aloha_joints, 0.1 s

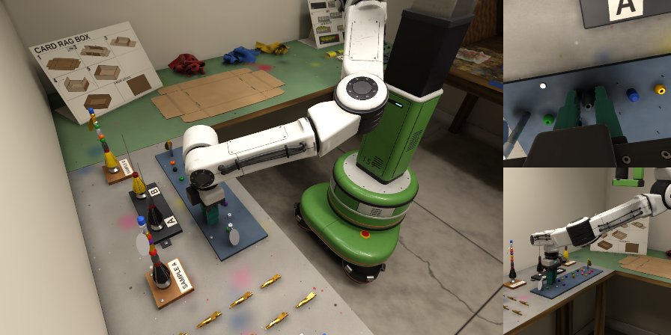R joints -53 68 98 73 -71 -76 -24, 843 93 847, 0 0 -100, 0 -100 0, 21. Torso joints 508. Base. Camera 1029 573 1447, -42 -63 -65, -84 55 0
[-0.921, 1.182, 1.718, 1.273, -1.231, -1.328, -0.422, 0.22, 0.508, 0.000, 0.000, 0.000]

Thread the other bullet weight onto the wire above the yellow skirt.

[-0.921, 1.182, 1.718, 1.273, -1.231, -1.327, -0.422, 0.01, 0.508, 0.000, 0.000, 0.000]
